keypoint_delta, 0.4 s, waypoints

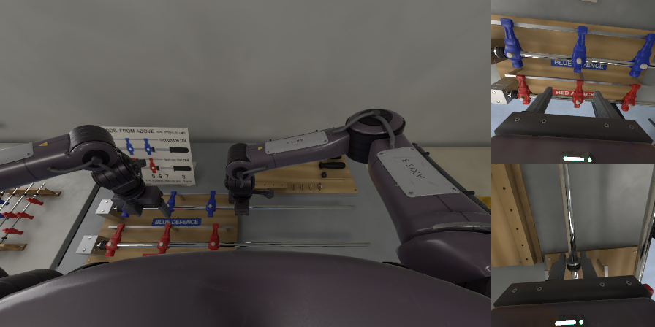R -11 630 220, 0 100 -1, 0 -1 -100, 27. L -301 543 172, 1 99 -15, 100 -1 0, 80. Base. Head 0 56. Camera 712, 0 83 56, 100 0 0

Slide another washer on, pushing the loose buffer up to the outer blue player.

R432500500500500492500500511 L500500500 B500500500 E500500
